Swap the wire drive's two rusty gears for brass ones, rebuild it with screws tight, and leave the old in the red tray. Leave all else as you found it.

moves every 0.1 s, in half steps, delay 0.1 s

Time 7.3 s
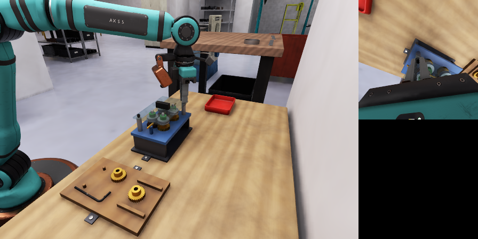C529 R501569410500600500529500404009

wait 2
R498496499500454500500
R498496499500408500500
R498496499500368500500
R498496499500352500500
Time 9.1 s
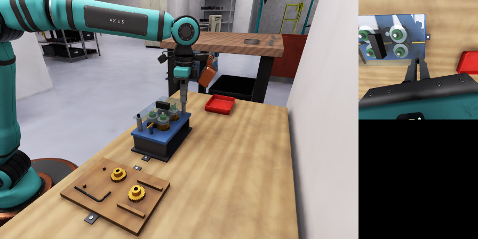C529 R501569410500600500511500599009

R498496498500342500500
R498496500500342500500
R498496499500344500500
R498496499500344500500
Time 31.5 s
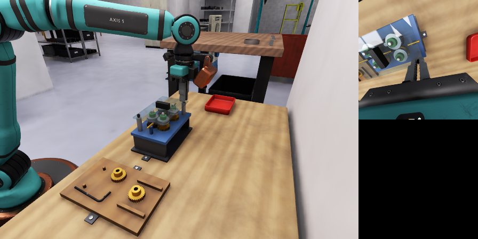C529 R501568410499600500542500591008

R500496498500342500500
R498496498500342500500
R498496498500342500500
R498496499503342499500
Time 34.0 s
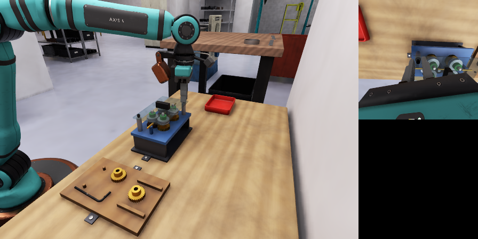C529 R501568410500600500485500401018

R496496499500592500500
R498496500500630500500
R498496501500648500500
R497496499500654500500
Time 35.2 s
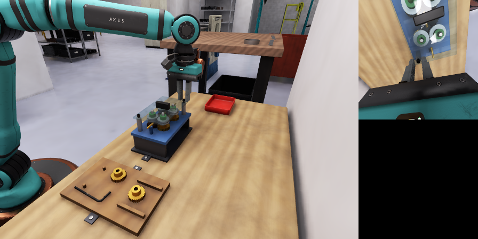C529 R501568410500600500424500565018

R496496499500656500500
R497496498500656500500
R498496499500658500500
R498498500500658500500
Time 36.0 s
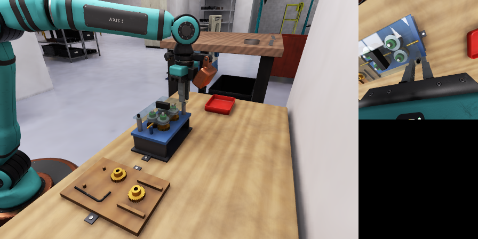C529 R501568410500600500572500570018

R498498499500658500500
R498498499500658500500
R498498500500658500500
R498496498500656500500
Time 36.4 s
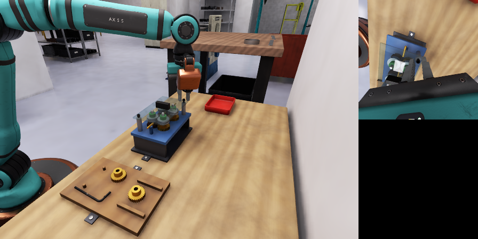C529 R501568410500600500600500493018

R498496498500656500500
R497496499500656500500
R497498499500650500500
R497496500500612500500
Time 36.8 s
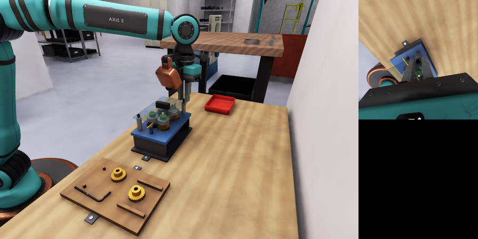C529 R501568410500600500570500429018

hold
hold
R498498499500508500482
hold
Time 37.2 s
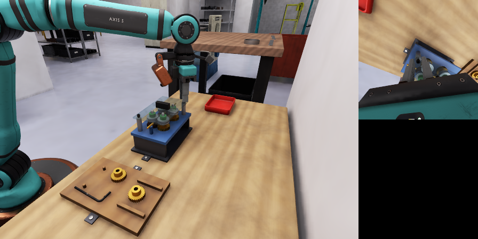C529 R501568410500600500529500404018

hold
hold
R497498497500494500500
R497498497500458500500
R497496497500416500500
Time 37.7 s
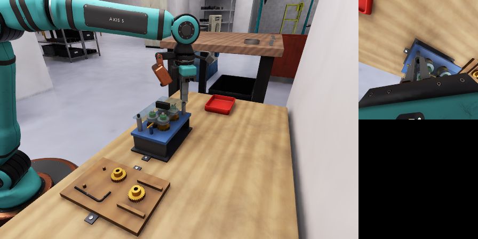C529 R501568410500600499529500404009

R496496499500380500500
R498496499500364500500
R498496499500358500500
R499496499500356500500
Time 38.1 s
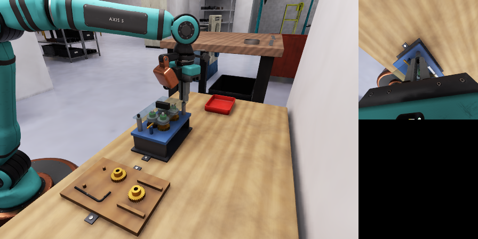C529 R501568410500600500572500431009

R499496498500356500500
R497496499500354500500
R498496498500354500500
R498496498500354500500
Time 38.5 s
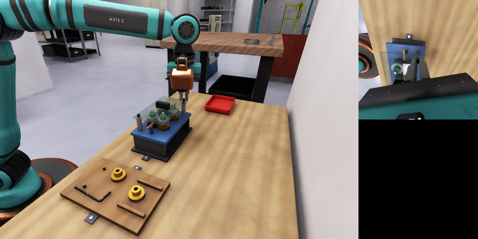C529 R501568410500600500600500500009

R498496498500356500500
R499494497501356498500
R498494499501356498500
R499494499501362499500
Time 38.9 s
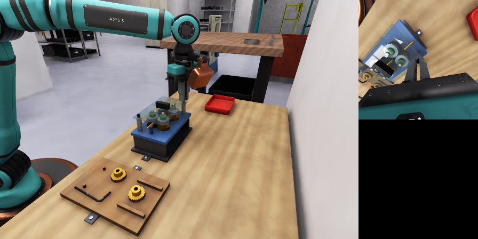C529 R501567410500600500572500570009

R499496498500398500500
R497498499500438500500
R498498499
hold
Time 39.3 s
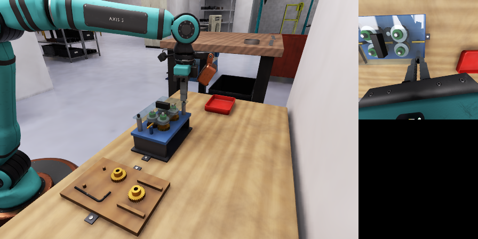C529 R501567410500600500517500598009

hold
hold
R498496498500502500511
hold
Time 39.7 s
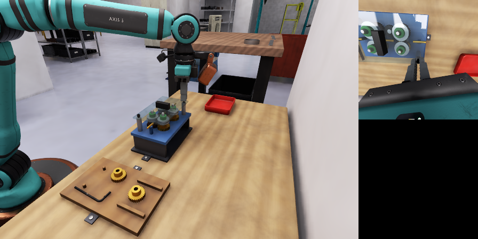C529 R501567410500600500515500599009

hold
hold
R498496498
R498484498
R496472499500502500500
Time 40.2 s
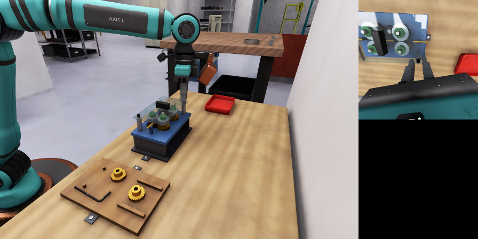C529 R501567410500600500516500599020

R491460493500514500500
R484454488500532500503
R470460477500566498500
R456468467500596498500
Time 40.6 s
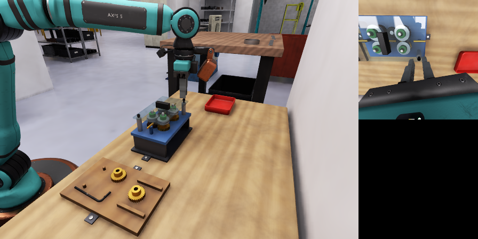C529 R500562409500600500525500597023

R445480458500618500500
R441486452500626500500
R442494452500630500500
R440496455500632500500
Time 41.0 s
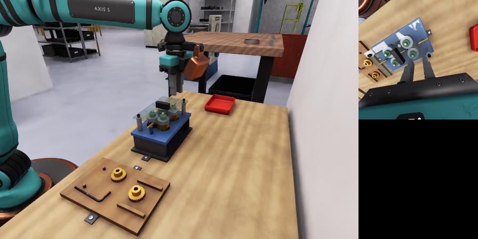C529 R493559404500600500569500572023

R440498453500632500500
R439498452500632500500
R441496454500632500500
R441496453500632500500
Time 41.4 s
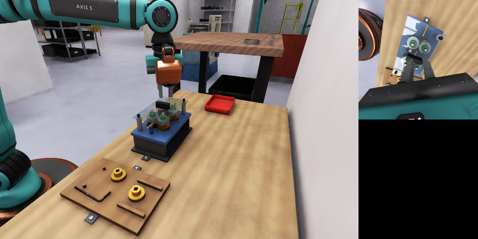C529 R484559397500600500599500511023

R439496454500632500500
R439498453500632500500
R439500453500632500500
R441504453500632500500
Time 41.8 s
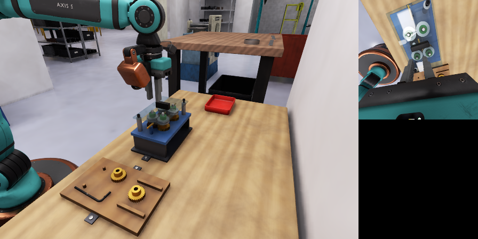C529 R475559390501600500583500444023

R444512457500624503500
R451520462500608503500
R464530474499576502500
R480538485500544500500
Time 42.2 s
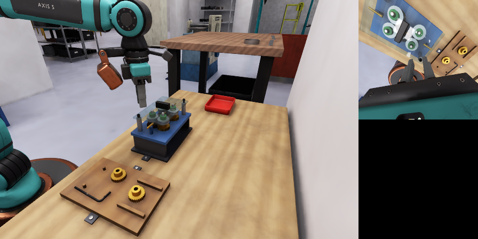C529 R467560383500600500530500405023

R491540494
R494536497
R498524500
hold
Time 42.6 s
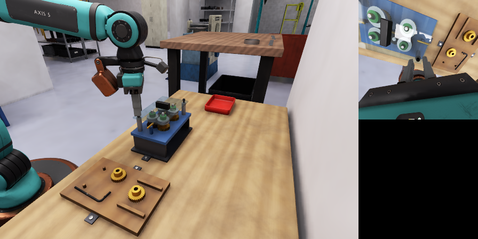C529 R465567381500600500511500401023

hold
R498500500500500500477
hold
hold
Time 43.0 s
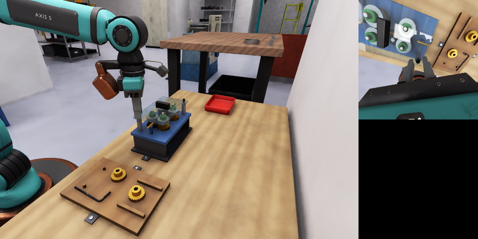C529 R465568381500600500511500401023

hold
hold
hold
R498498498500454500500
R498498498500406500500
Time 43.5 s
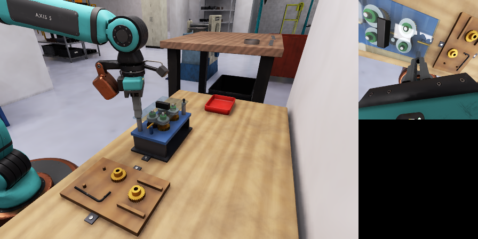C529 R465568381500600500511500401009

R498498498500366500500
R499498498498350499500
R498498499498344499500
R498498499498342499500
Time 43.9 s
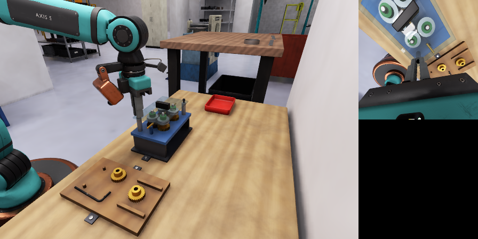C529 R465568382500600500577500436009

R499498498499342498500
R499498498499342498500
R498498499499342498500
R498498498500342498500
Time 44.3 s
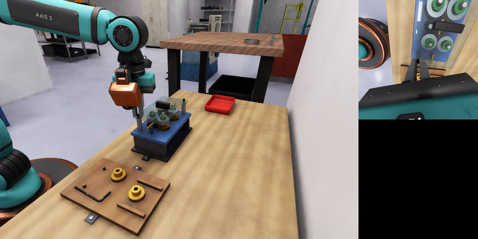C529 R465568382500600500599500514009

R498498498500342498500
R499498497501344498500
R499498497501344498500
R499498499500342500500
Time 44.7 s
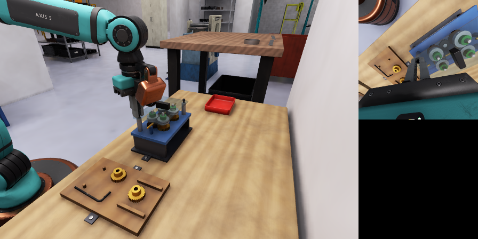C529 R465568381500600500557500582009

R499498498500342500500
R499498498500342500500
R500498498500342500500
R498498498500342500500
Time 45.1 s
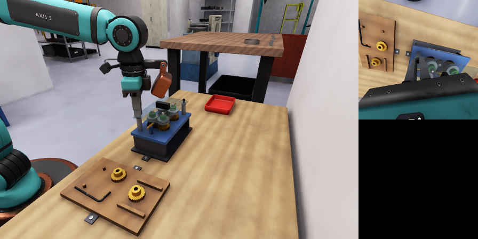C529 R465568381500600500487500599009

R499498498500342500500
R498498499500342500500
R498498499500344500500
R499498498500344500500
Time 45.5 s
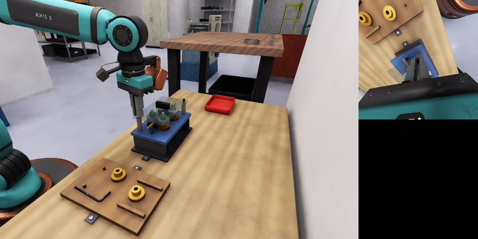C529 R465568381500600500418500557009

R499498498500344500500
R498498499500342500500
R498498498500342500500
R498498498500342500500
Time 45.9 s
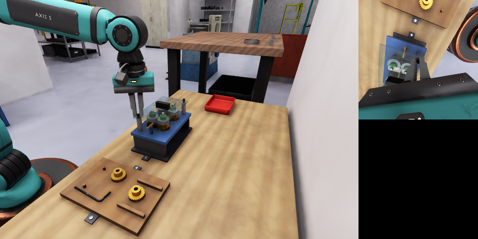C529 R465568381500600500406500467009

R498498499500344500500
R498498499499352502500
R499498499499390501500
R499498498498434501500
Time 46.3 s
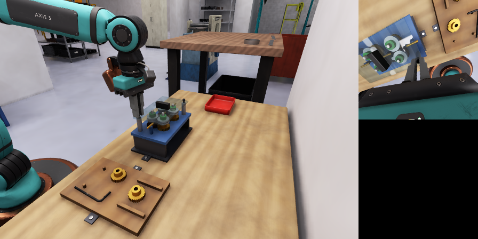C529 R465568381500600500450500414009

hold
R497498499500490500500
hold
hold
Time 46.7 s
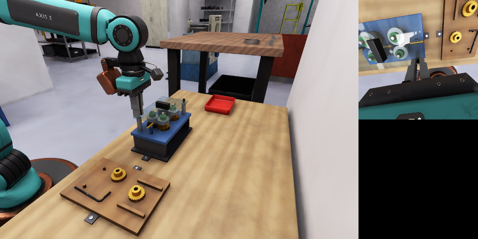C529 R465568381500600500468500405009

hold
R497498499500500500510
R497498499500500500509
R497498499500508500500
R497498499500548500500
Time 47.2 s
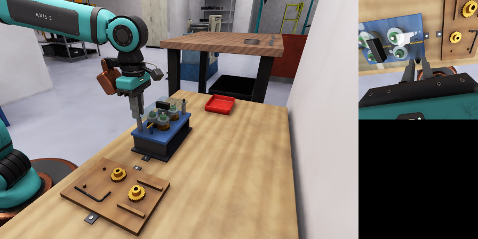C529 R465568381500600500468500405018

R497498499500592500500
R497498499500630500500
R498496501500646500500
R498496501500654500500
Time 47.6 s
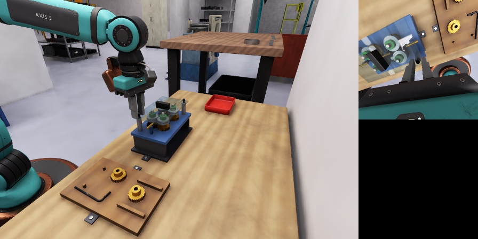C529 R465568381499600500437500423018

R497496500500656500500
R498498499500658500500
R498498499500656500500
R498498500500656498500
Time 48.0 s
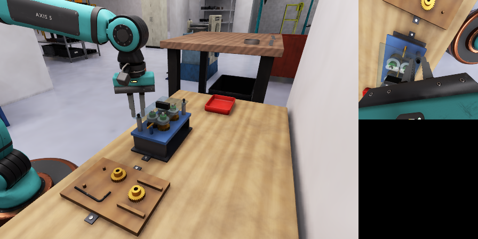C529 R465568381499600500400499494018

R498498500500656498500
R497498499499658498500
R497498499500658500500
R497498500500658500500
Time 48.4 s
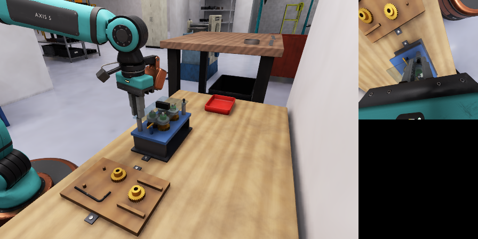C529 R465568381500600500436500577018

R497496501500656500500
R498496499500656500500
R498496500500656500500
R498498500500658500500
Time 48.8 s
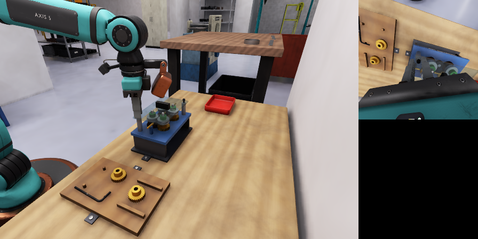C529 R465568381500600500503500600018

R498498500500658500500
R498498501498658501500
R498498501498656501500
R498498499500656500500
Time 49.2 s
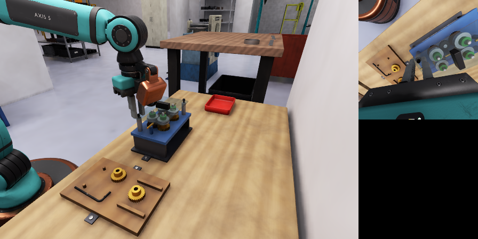C529 R465568381500600501576500564018

R498498499500656500500
R498498499500658500500
R498498500500658500500
R498498500500658500500
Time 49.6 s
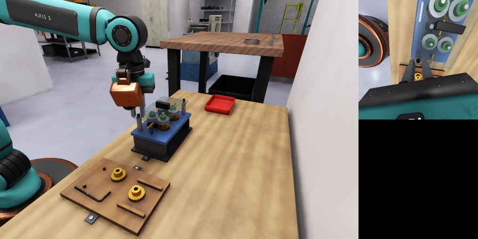C529 R465568381500600500599500487018

R497496499500656500500
R497496499500656500500
R499496499500648500500
R498498499500610500500
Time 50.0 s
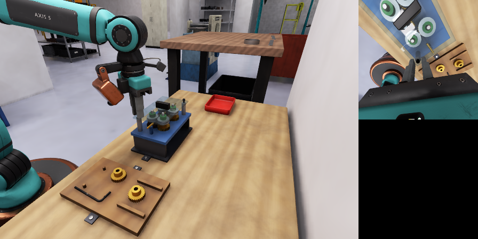C529 R465568381500600500557500418018

R498498499500566500500
hold
R498498500500510500482
hold
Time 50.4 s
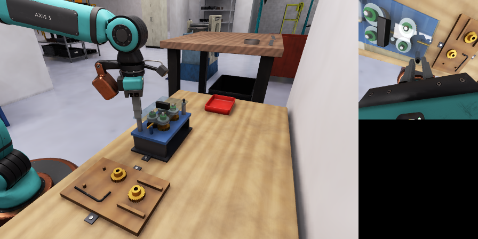C529 R465568381500600500512500401018

hold
hold
R498498498500492500500
R498498498500452500500
R498498498500408500500
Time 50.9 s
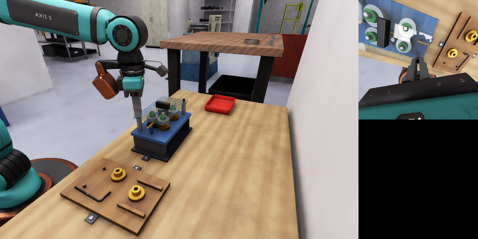C529 R465568381500600500513500401008

R498498498500370500500
R499498498500352500500
R499498497500344500500
R498498499498342499500
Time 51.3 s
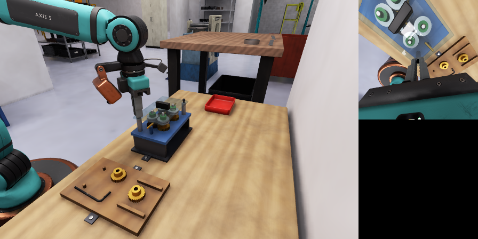C529 R465568381500600500569500428008

R499498498499342498500
R499498498499342498500
R499498498499342498500
R498498498500342498500
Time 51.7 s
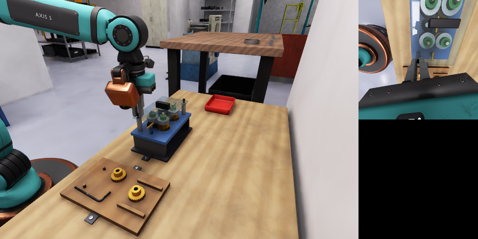C529 R465568381500600500600500493008

R498498498500342498500
R499498497501342498500
R498498499500342500500
R499498499500342500500
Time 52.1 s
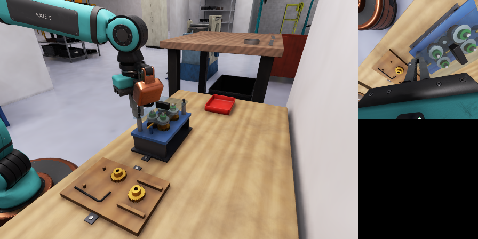C529 R465568381500600500572500569008

R499498498500342500500
R497498499500342500500
R498498498502342500500
R498498498502342500500
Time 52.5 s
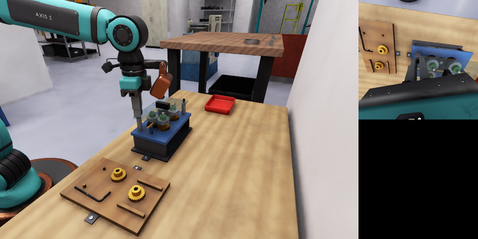C529 R465568381500600500487500599008

R499498498502342500500
R499498497500342500500
R497498498500342500500
R497498497500342500500
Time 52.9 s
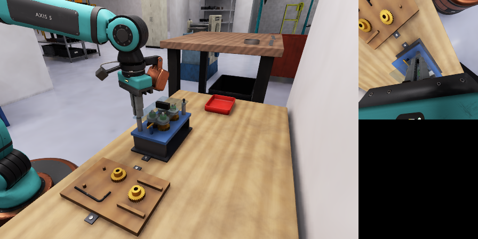C529 R465568381500600500418500557008

R499498498500342500500
R498498499500342500500
R498498498500342500500
R498498498500342500500
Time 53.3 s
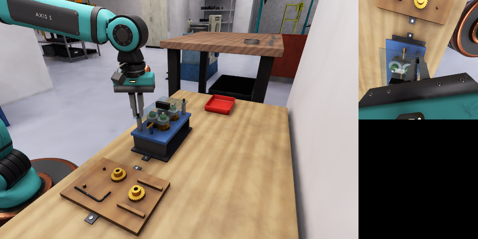C529 R465568381499600500401500488008

R499498497500342500500
R499498497500350500500
R499498499500388500500
hold
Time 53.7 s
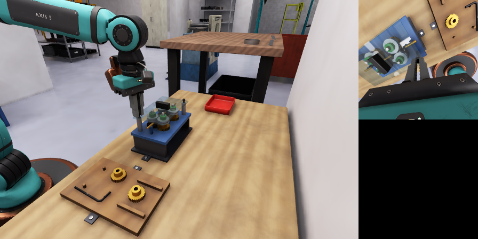C529 R465568381500600500442500418008

hold
hold
hold
hold
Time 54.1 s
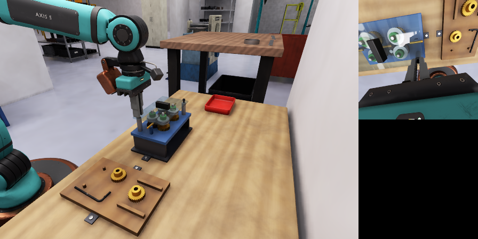C529 R465568381499600500467500406008

R499498498499500498510
hold
hold
hold
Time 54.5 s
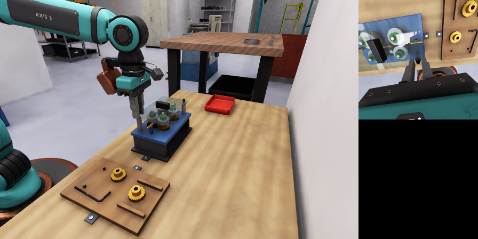C529 R465568381500600500467500405018

R497496499500506500500
R497496499500546500500
R497496499500590500500
R497498499500628500500
R498498501500648500500
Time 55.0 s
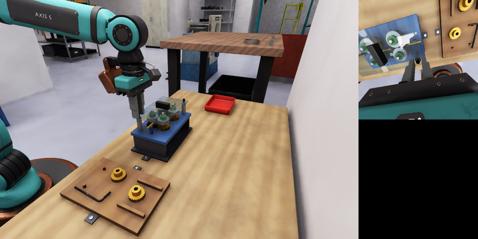C529 R465568381500600500444500417018

R497498500500654500500
R497498500500656500500
R497498501501656498500
R498498499501658498500
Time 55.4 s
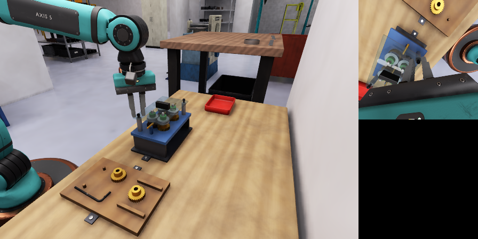C529 R465568381499600500404499473018

R498498500500658498500
R498498500500658500500
R498498501500656500500
R497496499500656500500
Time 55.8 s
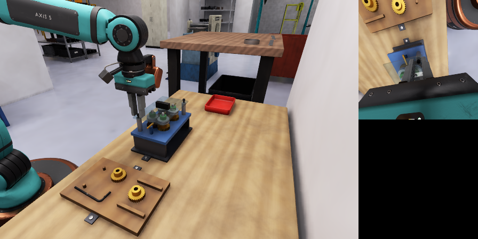C529 R465568381500600500415500553018

R497496500500656500500
R497496501500658500500
R498498499500658500500
R498498500500658500500
